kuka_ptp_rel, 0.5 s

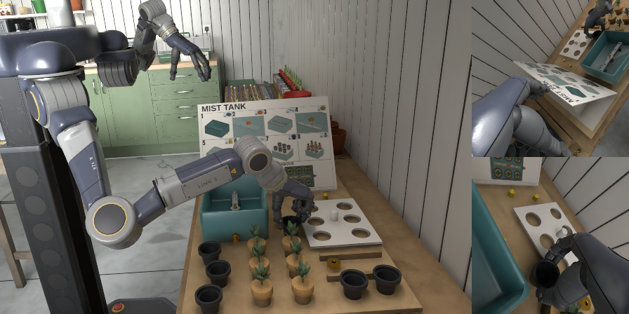R joints 46 48 -63 82 51 -67 -13, 575 -196 68, 0 1 -100, 85 53 0, 47, tips 15 16 124, 23 77 125, 7 77 125, -10 42 56, -22 42 51. L joints 87 94 -36 130 114 -93 29, 300 226 361, 0 0 -100, -92 40 0, 96, tips 15 12 123, 21 -106 124, 4 -106 125, -13 -107 122, -28 -104 102. Torso joints 561. Base. Camera 477 -1002 560, -3 93 -37, 100 1 -6

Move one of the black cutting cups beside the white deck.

R: PTP_REL {A1 0.08, A2 -1.30, A3 -0.58, A4 -0.90, A5 -1.05, A6 1.63, A7 -0.93}
R: GRIP(50.1)
R: SET_thumb({thumb_x -0.6, thumb_y -13.4, thumb_z 1.9})
R: SET_index({index_x 0.4, index_y 8.3, index_z 1.3})
R: SET_middle({middle_x 0.2, middle_y 7.4, middle_z 1.1})
R: SET_ring({ring_x 0.5, ring_y -0.3, ring_z -0.5})
L: PTP_REL {A1 -0.04, A2 0.03, A3 -0.05, A4 -0.02, A5 -0.04, A6 0.02, A7 0.01}
